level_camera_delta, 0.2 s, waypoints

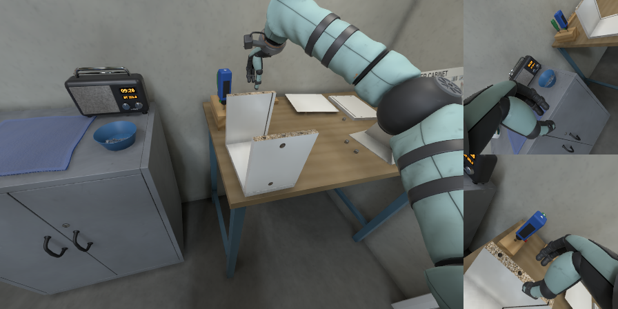R 75 205 550, 0 100 0, -25 0 97, 40, tips 13 13 104, 17 65 105, 3 66 105. L -393 139 134, 0 100 0, -2 0 -100, 18, tips 13 -24 104, 20 -54 105, 5 -54 105. Base. Head -14 32. Camera 443, 3 68 74, 100 -5 0

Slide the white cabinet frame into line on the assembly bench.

R500500499500500500501t500499500i500500500m500500500 L500500500500500500499t500500500i500500500m500500500 B500500500
